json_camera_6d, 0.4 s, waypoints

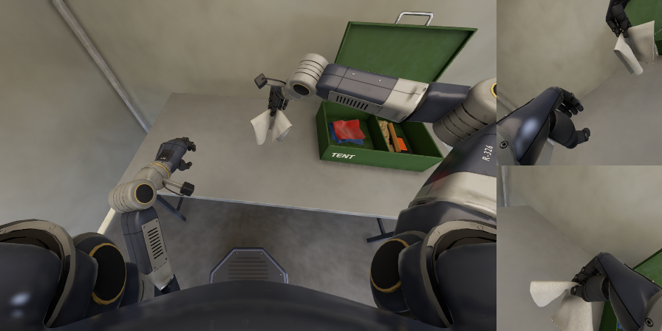R 88 -203 608, -12 48 87, -8 -88 47, 1, tips 15 36 126, 22 51 126, 4 52 127, -13 48 122, -28 49 110. L -199 -31 570, 9 6 99, -15 99 -4, 36, tips 15 -21 124, 21 -72 125, 4 -73 125, -13 -73 122, -28 -75 109. Base. Head 0 57. Camera 718, 0 -54 -84
{"right": {"position": [0.088, -0.203, 0.608], "rotation": [-0.989, 0.012, -0.147, -0.081, -0.877, 0.474], "gripper": 0.001, "thumb": [0.015, 0.036, 0.126], "index": [0.022, 0.051, 0.126], "middle": [0.004, 0.052, 0.127], "ring": [-0.013, 0.048, 0.122], "little": [-0.028, 0.049, 0.110]}, "left": {"position": [-0.199, -0.031, 0.570], "rotation": [0.985, 0.146, -0.097, -0.151, 0.988, -0.045], "gripper": 0.036, "thumb": [0.015, -0.021, 0.124], "index": [0.021, -0.072, 0.125], "middle": [0.004, -0.073, 0.125], "ring": [-0.013, -0.073, 0.122], "little": [-0.028, -0.075, 0.109]}, "base": [0.000, 0.000, 0.000], "head": [0.000, 0.996]}

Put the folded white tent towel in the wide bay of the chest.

{"right": {"position": [0.088, -0.203, 0.608], "rotation": [-0.988, 0.016, -0.150, -0.086, -0.878, 0.470], "gripper": 0.000, "thumb": [0.016, 0.053, 0.121], "index": [0.021, 0.043, 0.123], "middle": [0.004, 0.045, 0.123], "ring": [-0.013, 0.047, 0.122], "little": [-0.028, 0.049, 0.110]}, "left": {"position": [-0.200, -0.031, 0.570], "rotation": [0.983, 0.153, -0.102, -0.158, 0.986, -0.045], "gripper": 0.036, "thumb": [0.015, -0.021, 0.124], "index": [0.021, -0.072, 0.126], "middle": [0.004, -0.073, 0.125], "ring": [-0.013, -0.073, 0.122], "little": [-0.028, -0.076, 0.109]}, "base": [0.058, -0.110, 0.024], "head": [0.003, 0.994]}
